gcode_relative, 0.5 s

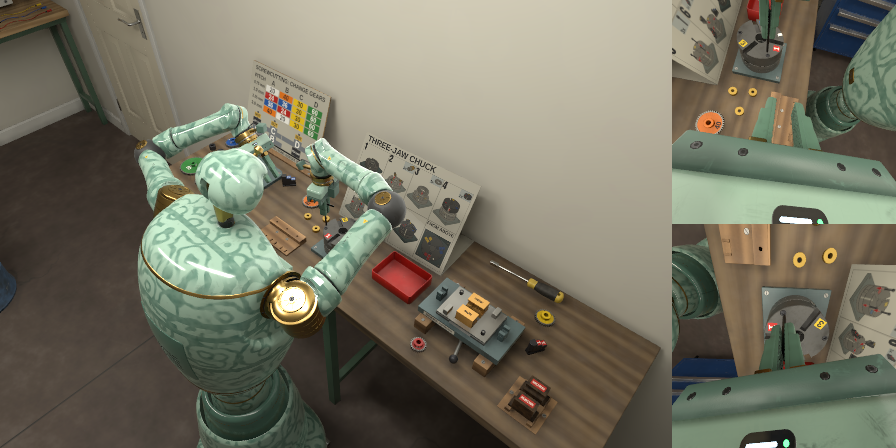R 447 54 165, 0 0 -100, 96 28 0, 5. L 397 230 231, 0 -71 -70, -100 0 0, 22. Base. Camera -298 -771 1212, 49 51 -71, 70 -72 -3

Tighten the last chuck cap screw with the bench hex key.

T1 G91 G1 X-1.3 Y-1.0 Z1.7 A0.0 B-0.1 C63.4 S0.4
